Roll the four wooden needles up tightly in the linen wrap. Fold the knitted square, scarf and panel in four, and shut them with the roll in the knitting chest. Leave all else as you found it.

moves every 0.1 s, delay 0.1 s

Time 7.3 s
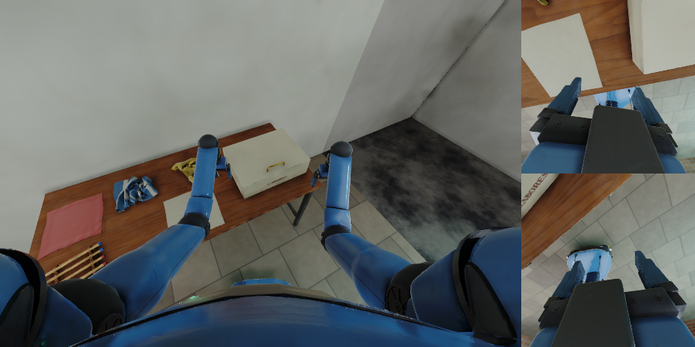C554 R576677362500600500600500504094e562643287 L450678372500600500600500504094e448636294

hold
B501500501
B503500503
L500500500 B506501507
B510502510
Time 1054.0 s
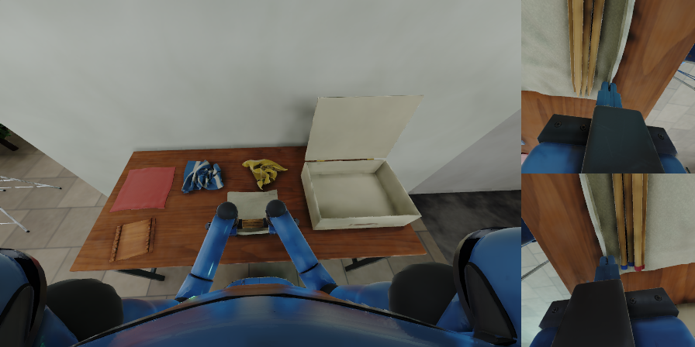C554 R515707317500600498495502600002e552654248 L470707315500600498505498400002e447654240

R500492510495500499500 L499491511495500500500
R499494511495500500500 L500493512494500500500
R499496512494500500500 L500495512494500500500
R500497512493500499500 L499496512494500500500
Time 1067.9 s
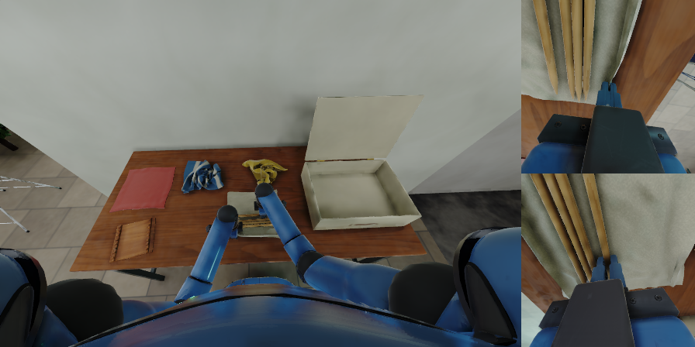C554 R504713339501600500493500600011e541650268 L470712313500600500505500400002e446654237

R500500500500500500497
R500500500500500500497
R500500500500500501497
R500500500500500501497
R500500500500500500497
R500500500500500500497
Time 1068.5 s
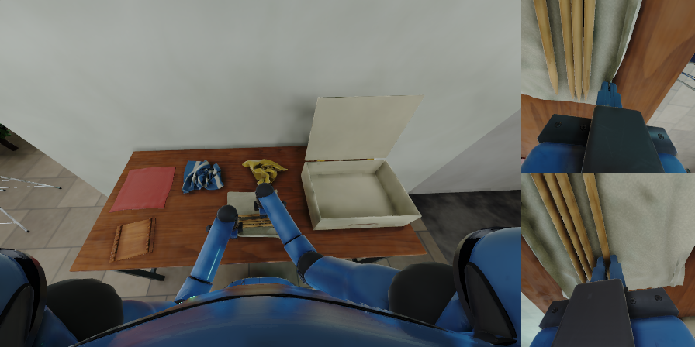C554 R504713339500600500493500600011e542650268 L470712313500600500505500400002e446654237

R500500500500500500497
R500500500500500500497
R500500500500500500497
R500500500500500500497
R500499500500500500497
R500499500500500500497
R500500500500500500497
R500500499500500500497
R500497500500500500497
R500493500500500500497
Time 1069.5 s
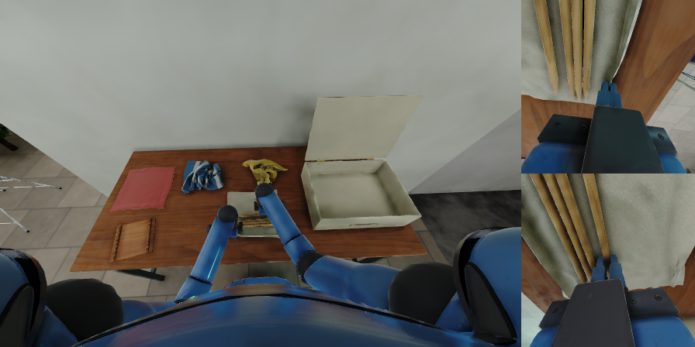C554 R504713339500600500493500600011e541650268 L470712313500600500505500400002e446654237

R500489500500500500497
R500488498
R499487495500500500497
R499489491
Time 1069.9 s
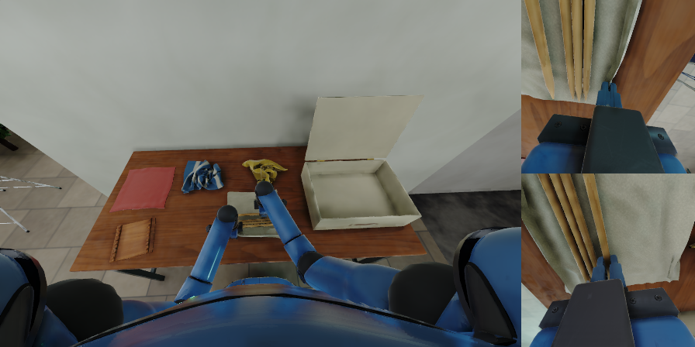C554 R504709338500600500493500600011e542650267 L470712313500600500505500400002e446654237

R499493487
R499497484
R498499483
R498500483
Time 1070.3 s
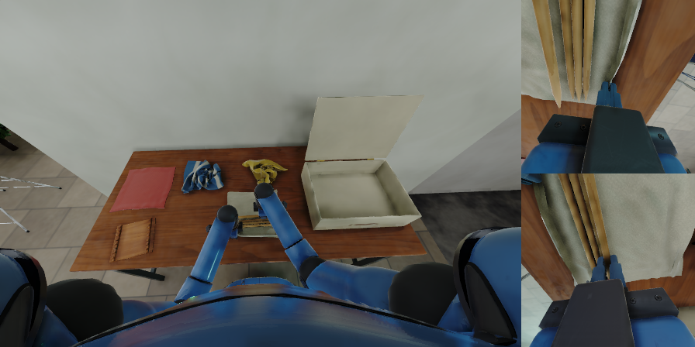C554 R504706333500600500493500600011e543652263 L470712313500600500505500400002e446654237

R498502486
R499505489
R499506494
R499506498
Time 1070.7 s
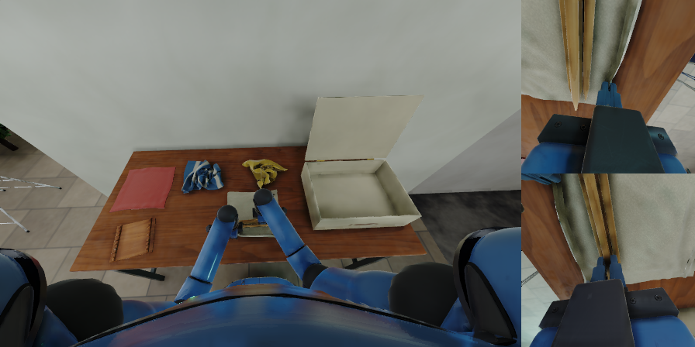C554 R503707327501600500493500600011e545653259 L470712313500600500505500400002e446654237

R500504500
hold
hold
R500500499
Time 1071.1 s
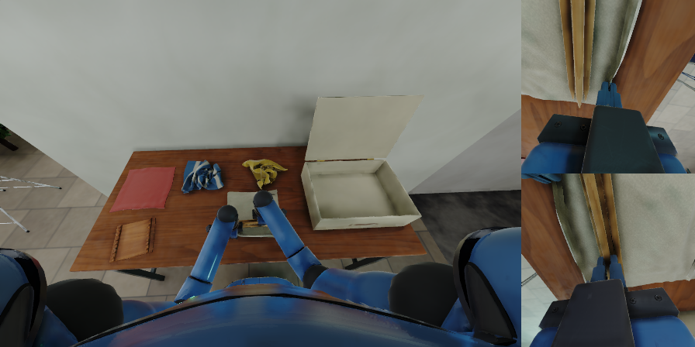C554 R503709327500600500493500600011e545653259 L470712313500600500505500400002e446654237

hold
hold
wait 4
R500501500
R500502500500499500500
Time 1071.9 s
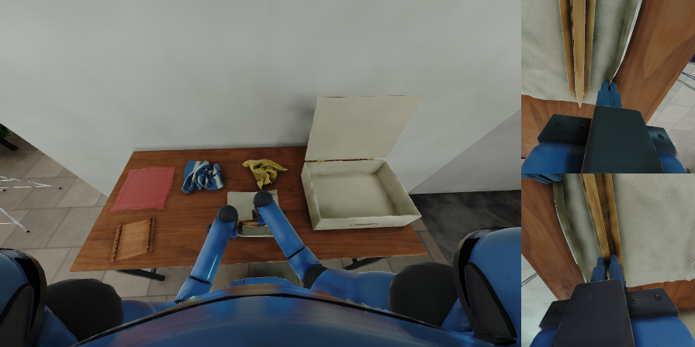C554 R503709327500600500493500600011e545653259 L470712313500600500505500400002e446654237

R500502500
R500502500
hold
R500501500
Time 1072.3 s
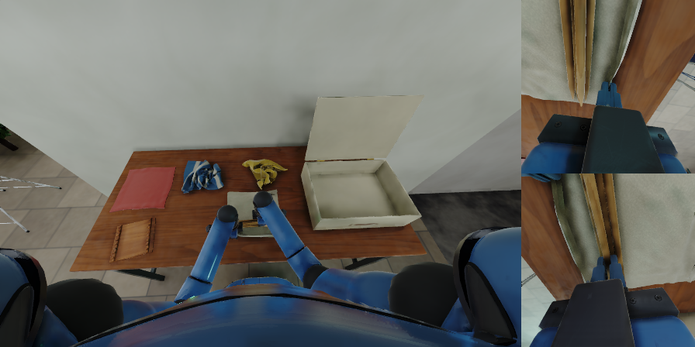C554 R503710327501600500492500600011e545653259 L470712313500600500505500400002e446654237

hold
R500500499500500500510
R500499500500500500503
R500499500500500500506
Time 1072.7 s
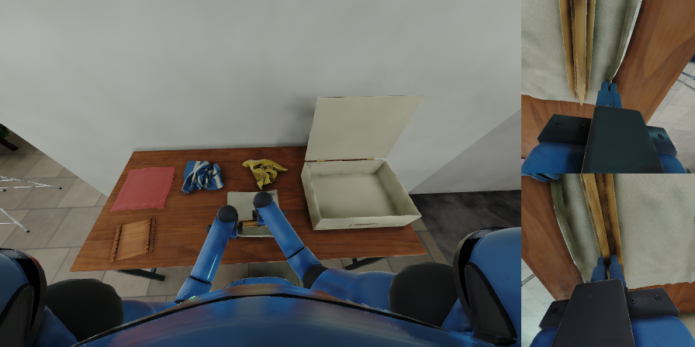C554 R503710327501600500492500600011e545653259 L470712313500600500505500400002e446654237

hold
hold
hold
hold
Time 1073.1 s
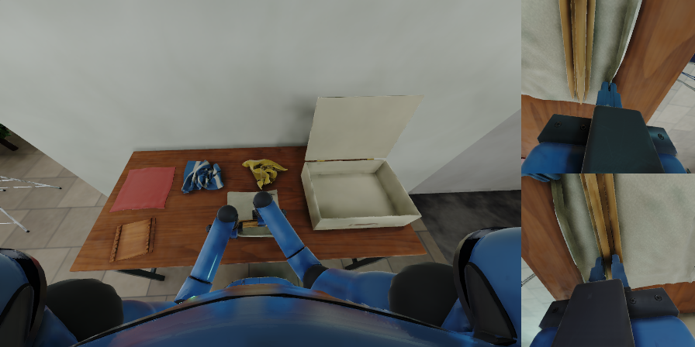C554 R503710327501600500492500600017e545653259 L470712313500600500505500400002e446654237

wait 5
R500496500
R501491500
R502486499
R503484497500500500503
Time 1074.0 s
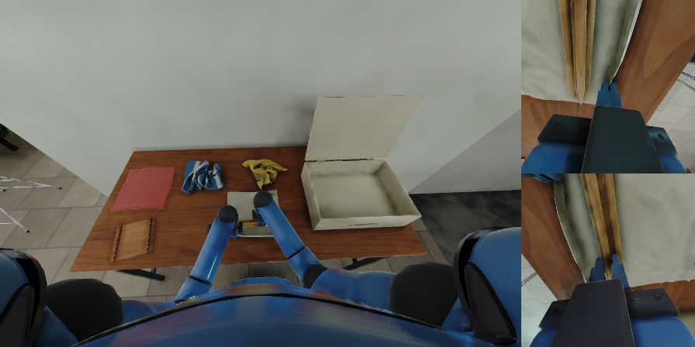C554 R503708326500600500492500600017e545653259 L470712313500600500505500400002e446654237

R507488491
R512493486500501500504
R514497483
R514499481500501500500
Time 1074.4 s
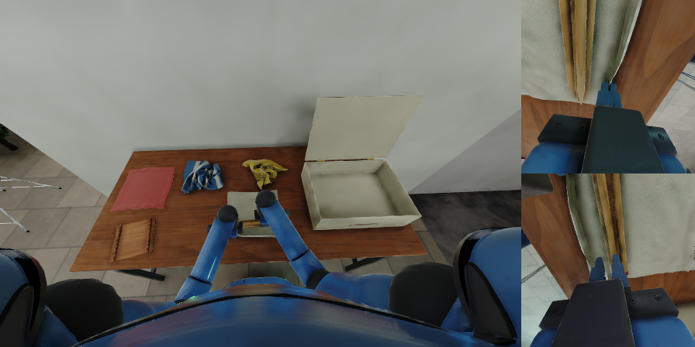C554 R507703322500600500493500600021e549654253 L470712313500600500505500400002e446654237

R515500481500501500500
R515501482500501500503
R512505485
R508509489
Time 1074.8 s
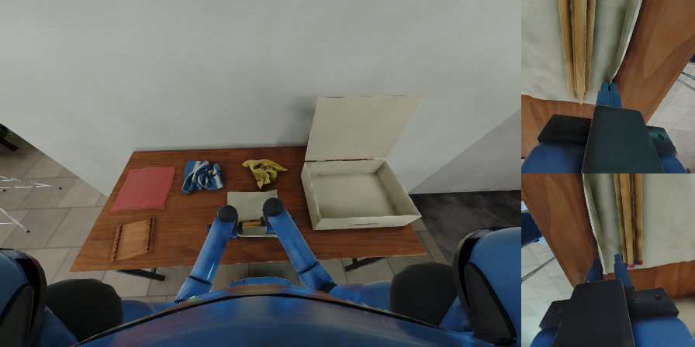C554 R513703315500600500494500600024e553654246 L470712313500600500505500400002e446654237

R504510494500501500500
R501509498
R500505500
hold
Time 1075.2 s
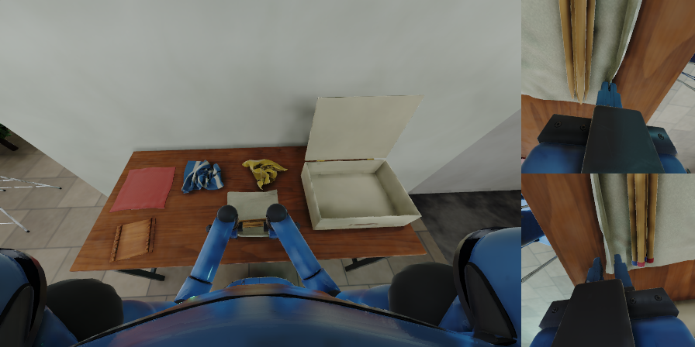C554 R515707312500600500495500600024e555654243 L470712313500600500505500400002e446654237

hold
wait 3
R500507501500500500496
R500514501
R500513501
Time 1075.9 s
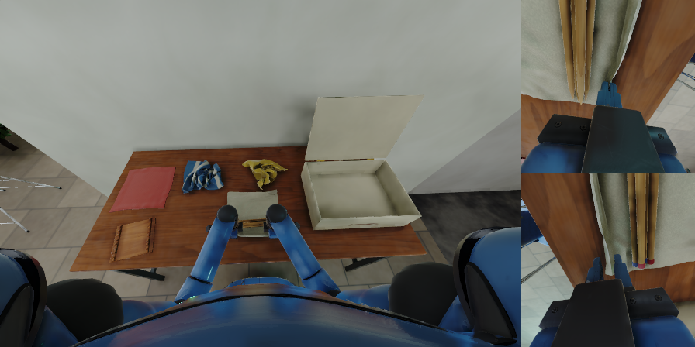C554 R515710312500600500495500600024e555654243 L470712313500600500505500400002e446654237

R500509500
R500505500
R500503500
R500502500
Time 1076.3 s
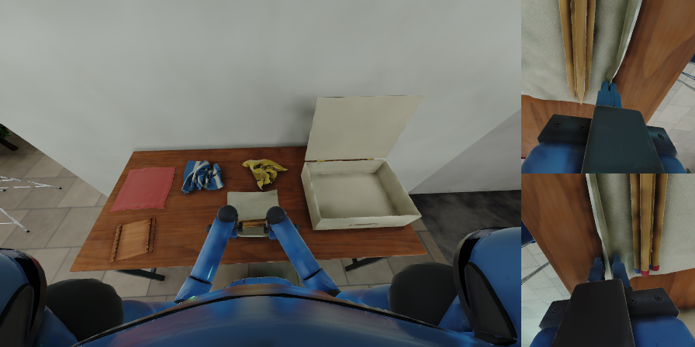C554 R515713312500600500495500600020e555654243 L470712313500600500505500400002e446654237

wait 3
R500500500
R500501500
hold
R500501500
hold
hold
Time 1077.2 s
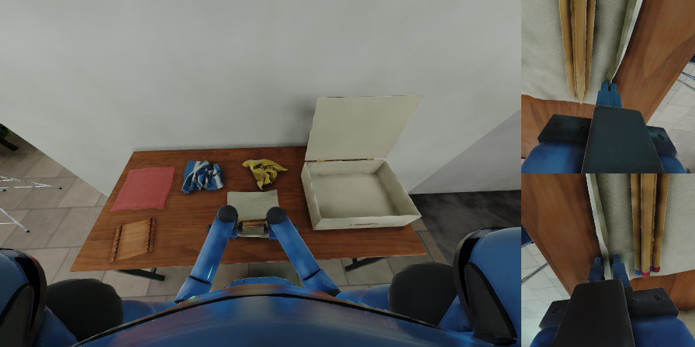C554 R515714313500600500495500600020e555654243 L470712313500600500505500400002e446654237

R500502500500500500496
hold
hold
R500501500
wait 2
R500502500500500500496
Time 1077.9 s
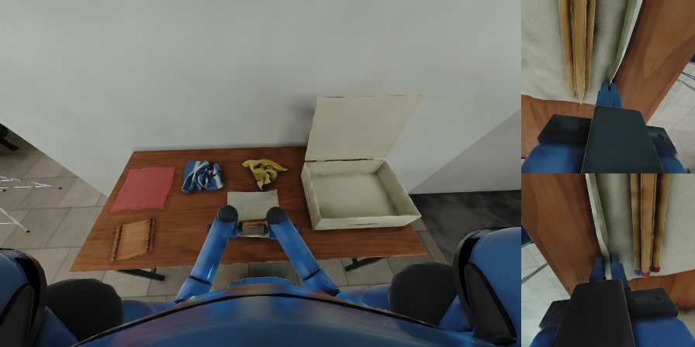C554 R515714312500600500495500600016e555654243 L470712313500600500505500400002e446654237

R500502501
R500501502500500500497
R500501502
R500501503500500500495
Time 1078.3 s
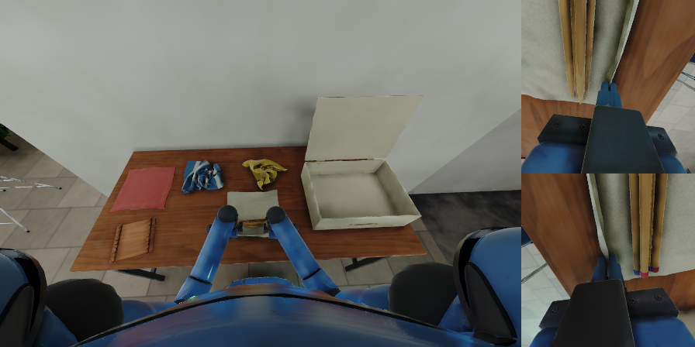C554 R515714313500600500495500600009e554654244 L470712313500600500505500400002e446654237

R500502503
R500502502
R500502502
R500501502
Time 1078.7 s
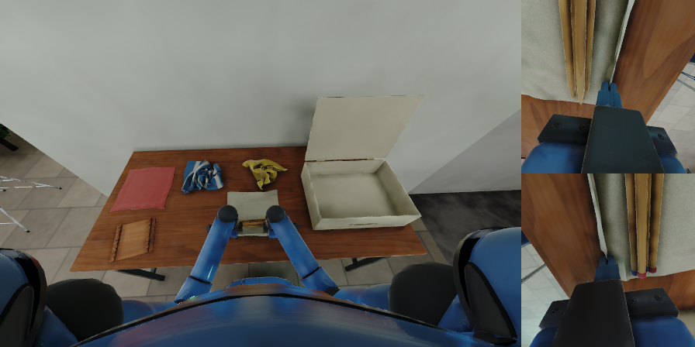C554 R515714314500600500495500600002e554654244 L470712313500600500505500400002e446654237

R501502502
R501502502
hold
hold
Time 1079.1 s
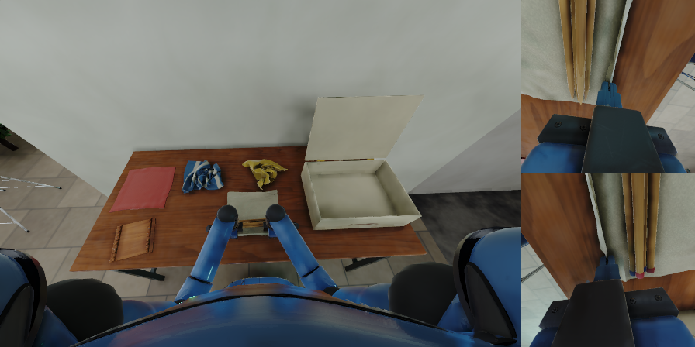C554 R515714315500600500495500600002e554654245 L470712313500600500505500400002e446654237

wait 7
R500500501 L500499501
R500499502 L500498503
R500497503 L500497504
R500494504 L500496504
R500492504 L499494505
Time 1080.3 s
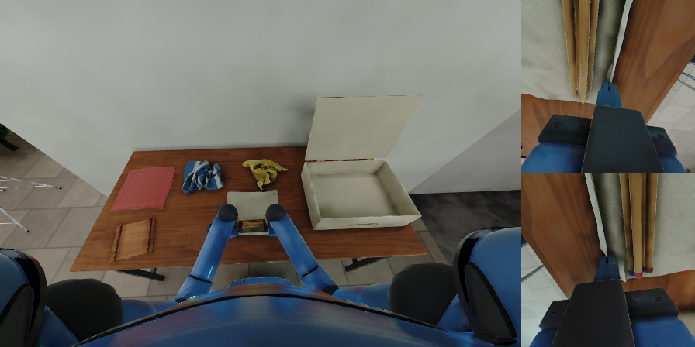C554 R515713316500600500495500600002e553654246 L470711314500600500505500400002e446654238

R500492504 L499494505
R500492505 L500494505
R500493506 L500494506
R500493506 L500494506
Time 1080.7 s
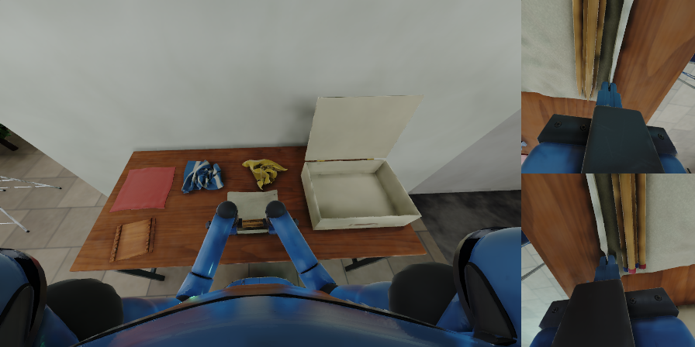C554 R515710318500600500495500600002e552654248 L470709316500600500505500400002e447654240

R500493506499500500500 L500495506499500500500
R500494507 L500495506498500500500
R500495507498500500500 L499496506497500500500
R500495507497500500500 L499497506497500500500
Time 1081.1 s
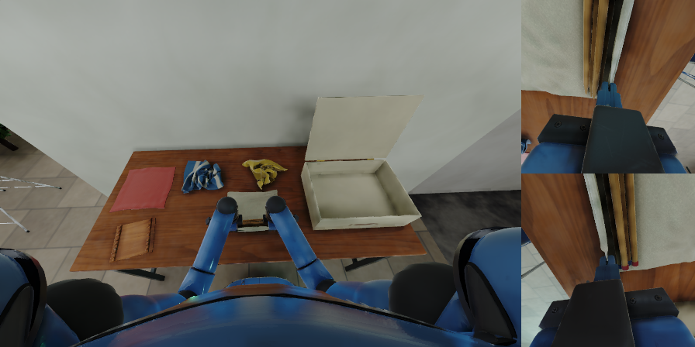C554 R515707321500600499495501600002e551654251 L470706319500600498505498400002e448654244

R500496507496500500500 L500498507496500500500
R500498507495500499500 L500499506495500500500
R499498507494500499500 L499499507495500500500
R499499507494500500500 L499500506494500500500
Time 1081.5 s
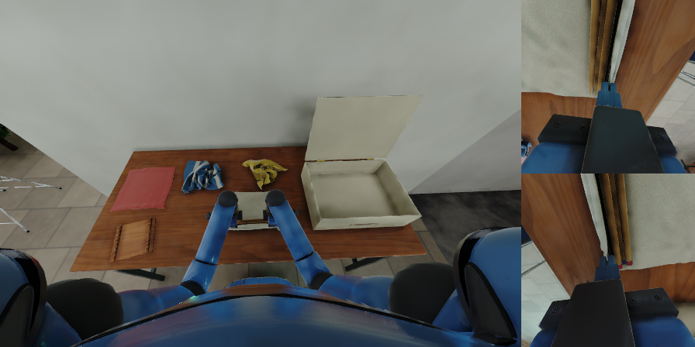C554 R514706324501600492495508600002e548653257 L469706322500600491505491401002e449654251

R500500507494500500500 L500500506494500500500
R500501507494500499500 L500500506494500500500
R500501506494500499500 L500500505495500500500
R500500505496500500500 L500501504497500500500
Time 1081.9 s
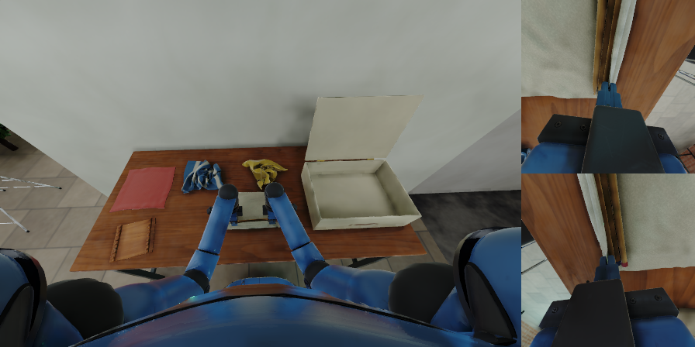C554 R514706327501599483496517598002e545652265 L469706325501598482505482402002e451652258

R500500503497500500500 L500501503498500500500
hold
hold
hold
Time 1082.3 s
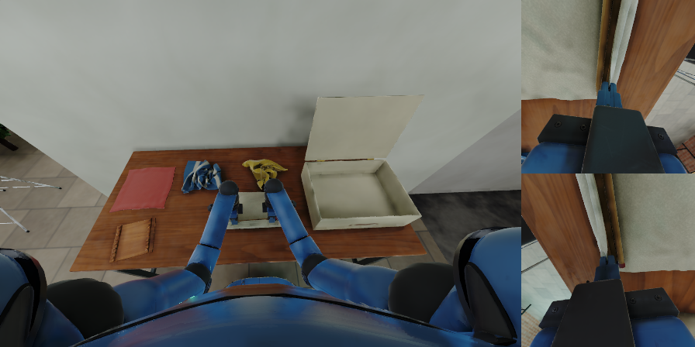C554 R514706328501598479495521598002e545651267 L469706326501598479505479402002e451652260

hold
hold
hold
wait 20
R500498500500500500507 L499499499500500500507
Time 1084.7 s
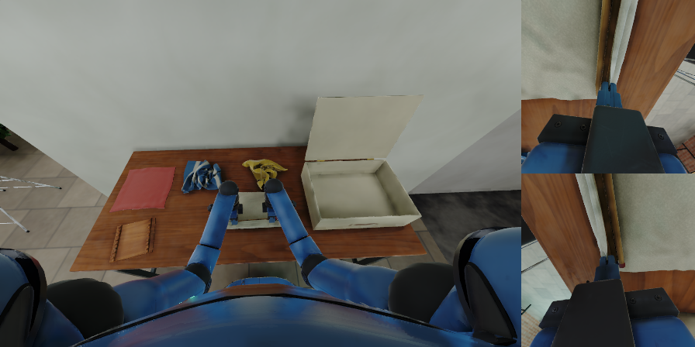C554 R514706328501598479496521598002e545651267 L469706325501598480505480402002e451652260

R500497499500500500514 L499499498500500500514
R500498499502500500500 L500499497501500500500
R500499498504500500522 L500499497504500500522
R500500496505500500500 L500499497506500500500
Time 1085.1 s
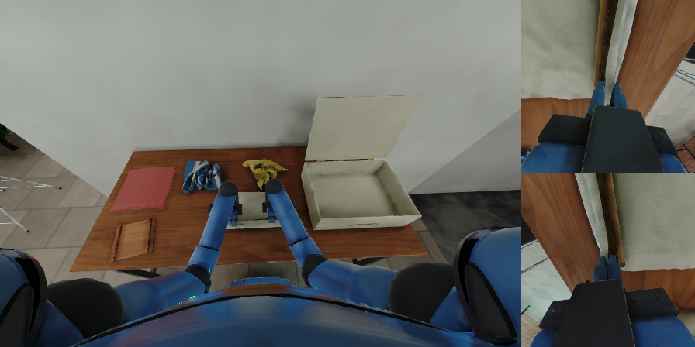C554 R514705328501598482496518598021e545651265 L469706324501598482505482402024e451652257

R500500495506499501505 L500500496507500500500
R500500495508499501500 L501500495507500500500
R500501495509500500500 L501500496508500500500
R500501497508500500500 L500501497508500501500
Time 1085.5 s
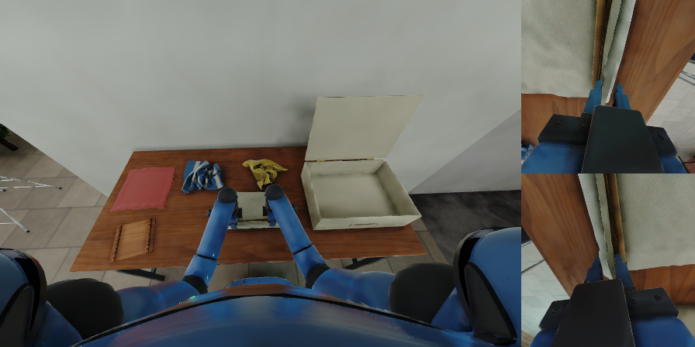C554 R514705326501600494495506600026e548653257 L469706323501600493505493400024e449654250

R500501498507500501500 L500502498507500501500
R500501499506500500500 L500501499506500500500
R500501500505500500500 L500500500505500500500
R500500502 L500500501503500500500
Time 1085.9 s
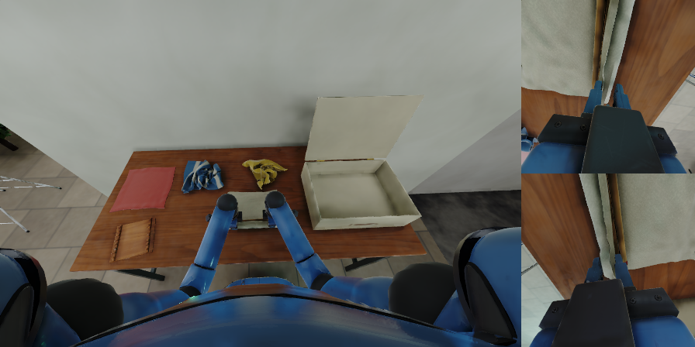C554 R514706325500600503495497600026e550654252 L469706322500600503505503400024e448654244

R501500502 L500501502
R500500504 L499501504
R500500505 L499500505
R500500506 L500499506
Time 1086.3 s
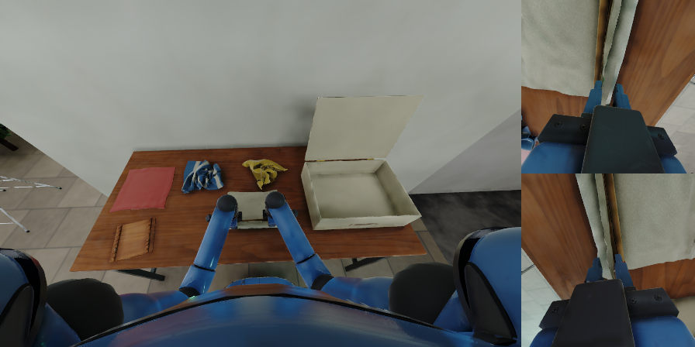C554 R514706327500600503495497600026e550654253 L469707324500600503505503400024e448654244

R499500506 L500499506
R499500506 L500500506
R500500506 L500500506
R500499506 L500500506
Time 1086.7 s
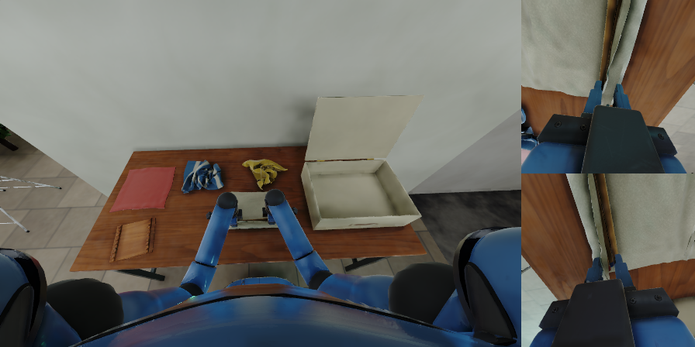C554 R514706330500600503495497600026e549653256 L469707327500600503505503400024e449654248

R500499506 L500500506
R500500506 L499500506
R500500506 L499499506
R500500506 L500499506
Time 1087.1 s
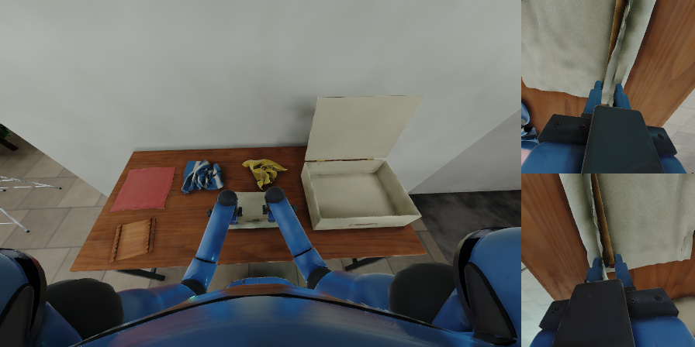C554 R514706332500600503495497600026e548653257 L469707329500600503505503400024e449654249

R499500506 L500500506
R499500506 L500500506
R500500506 L500500506
R500500505 L499500506
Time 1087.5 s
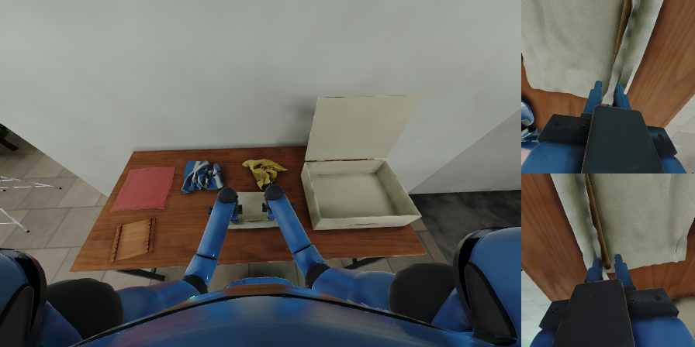C554 R514706335500600503495497600026e547653260 L469707332500600503505503400024e450653252

R500500505 L499500505
R500500504 L500500504
R500499503 L500500503
R500496505499500500500 L500496505499500500500
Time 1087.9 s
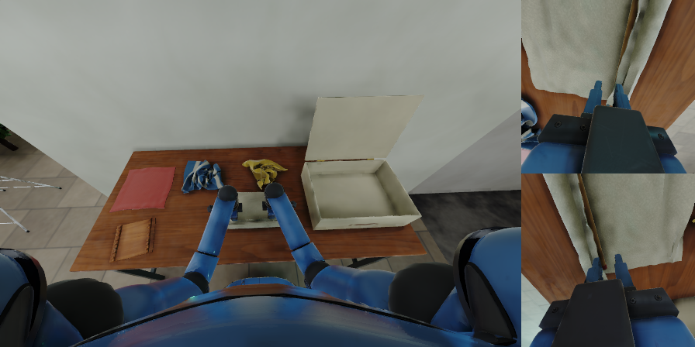C554 R514706337500600503495497600026e546652262 L469707334500600503505503400024e450653254

R499492508498500500497 L500492508
R499490514498500500500 L500489515498500500500
R499490521498500500500 L499489520497500500500
R499495528 L499493527
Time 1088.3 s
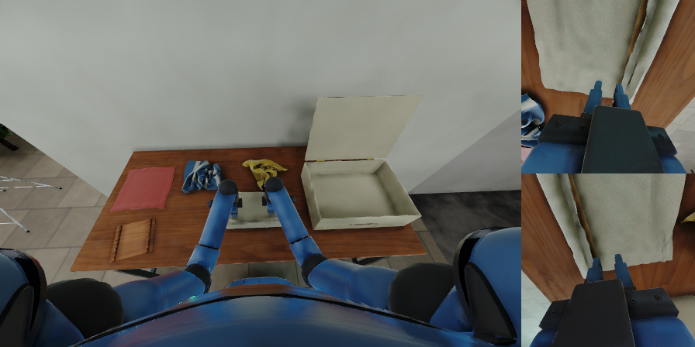C554 R513702343500600500495500600026e544650269 L468703340500600500505500400024e452651262

R498499532 L498498532
R498500533 L498500534
R499500532 L499500533
R499501532 L499501533
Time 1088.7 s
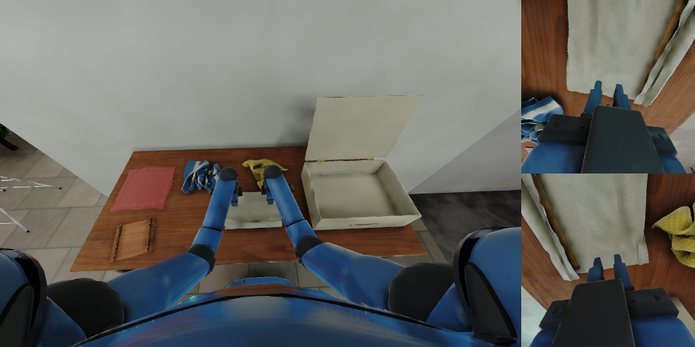C554 R513702357500600500495500600023e540645282 L468703354500600499505500400024e453646276

R498501532 L498501533
R499502530 L498502530
R499504525 L499504525
R499508514 L500507515
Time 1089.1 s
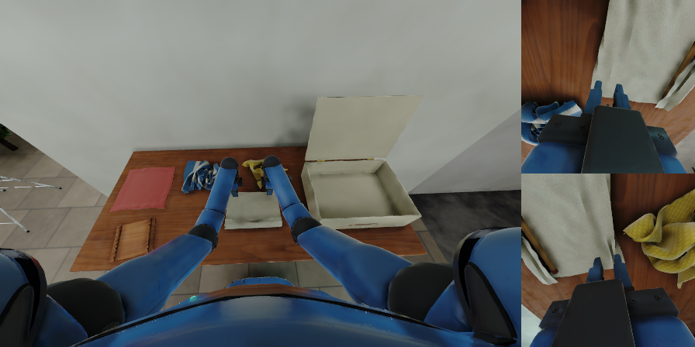C554 R512704370500600500495500600023e537637295 L467704367500600500505500400024e454639289

R500509505 L500509505
R500506500 L500507500
hold
hold
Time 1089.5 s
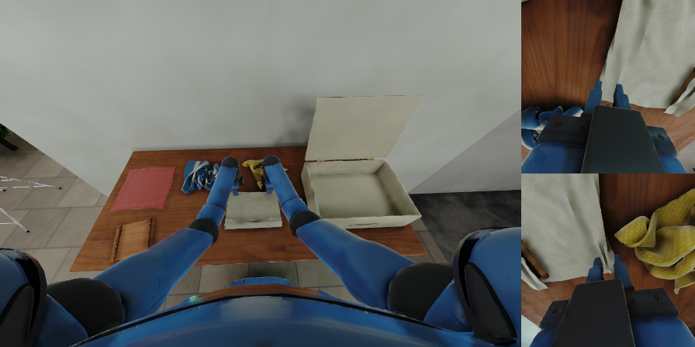C554 R512707372500600500495500600023e537636297 L467707369500600500505500400024e455638291

hold
hold
R500509499 L500508500
R500516497 L500516500
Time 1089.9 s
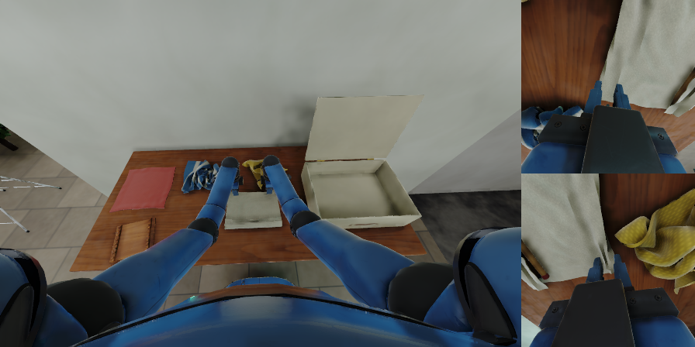C554 R512708371500600500495500600023e537636296 L467708369500600500505500400024e455638291

R500514497 L500514500
R500509499 L500508500
R500505500 L500505499
R500503500 L500503500
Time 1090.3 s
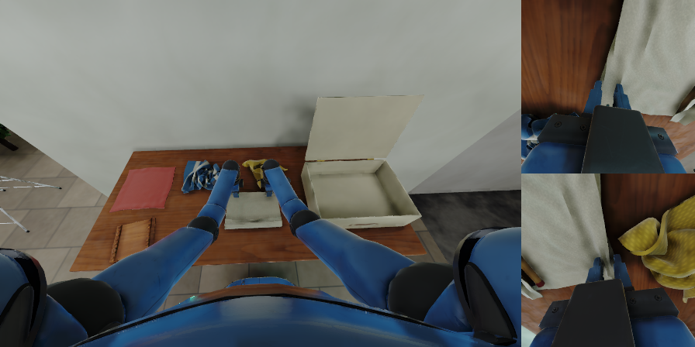C554 R512713371500600500495500600023e537635297 L467713369500600500505500400024e455637292

R500502500 L500502500
L500501500
hold
hold
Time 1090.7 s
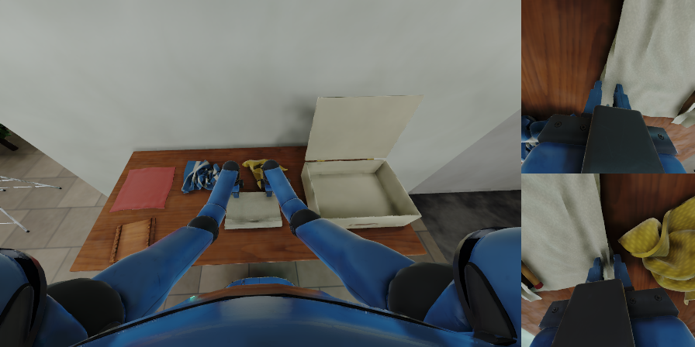C554 R512714371500600500495500600023e537635297 L467714369500600500505500400024e455637292

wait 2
R500501499
L500502499
R500501500 L500503499
R500502500 L500504500
hold
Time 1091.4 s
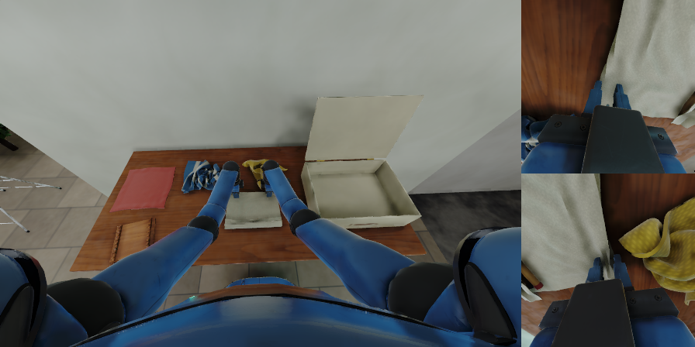C554 R512714371500600500495500600023e536635298 L467714370500600500505500400024e455637293

R500502500
R500503500500500500497 L500503499500500500495
hold
hold
